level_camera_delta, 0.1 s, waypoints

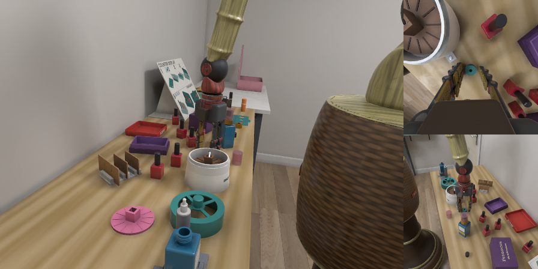R 41 357 788, -1 100 0, -77 -1 64, 44. Base. Camera 382, 2 34 94, 100 -7 0

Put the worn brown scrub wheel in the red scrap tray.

R500424493500526500496 B500500500
